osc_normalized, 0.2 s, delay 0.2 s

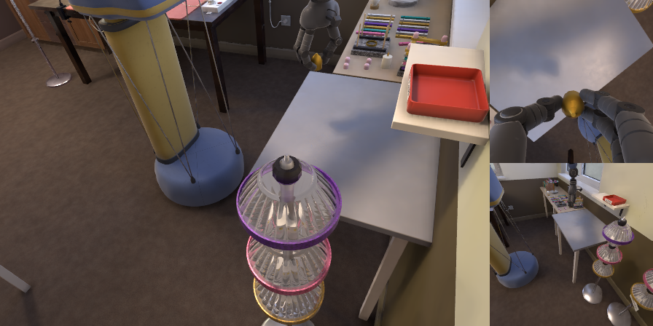R 771 -115 1006, 1 0 -100, -63 -77 -1, 25, tips 0 -24 176, 15 22 178, -15 24 178. Base. Camera 1082 -972 1500, -42 56 -71, 85 51 -10

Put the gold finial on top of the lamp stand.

[0.063, -0.279, 0.099, -0.012, 0.005, 0.061, 0.87, 0.000, 0.000, 0.000, 0.000, 0.000, 0.000, 0.000, 0.000, 0.000, 0.000, 0.000, 0.000]
